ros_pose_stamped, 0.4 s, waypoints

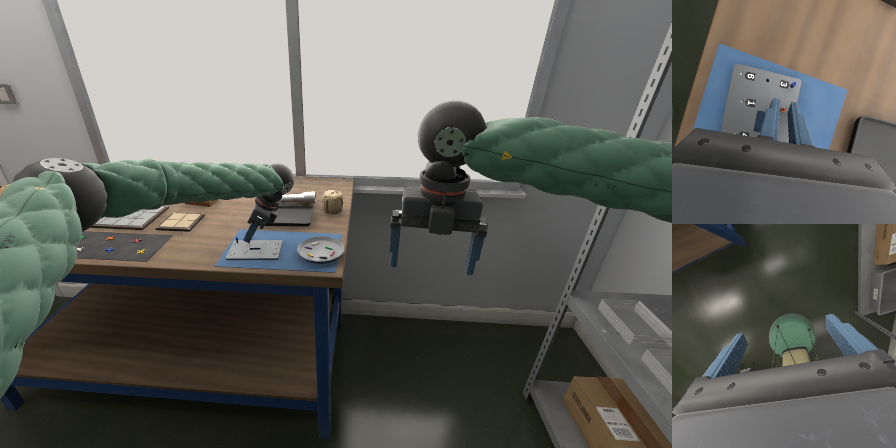R 640 -49 230, 0 0 -100, 0 -100 0, 110. L 974 444 33, -10 49 -87, 98 20 0, 13. Camera 155 18 550, 86 17 -47, 19 -98 0
right_pose: {position: {x: 0.6395, y: -0.0490, z: 0.2299}, orientation: {x: 1.000, y: 0.000, z: -0.001, w: 0.001}}
right_gripper: {position: 0.1100}
left_pose: {position: {x: 0.9743, y: 0.4443, z: 0.0327}, orientation: {x: -0.609, y: -0.750, z: -0.163, w: 0.200}}
left_gripper: {position: 0.0132}

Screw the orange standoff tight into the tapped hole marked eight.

right_pose: {position: {x: 0.6397, y: -0.0493, z: 0.2299}, orientation: {x: 1.000, y: -0.001, z: -0.001, w: 0.001}}
left_pose: {position: {x: 0.9755, y: 0.4434, z: 0.0329}, orientation: {x: -0.421, y: -0.868, z: -0.114, w: 0.235}}
left_gripper: {position: 0.0002}
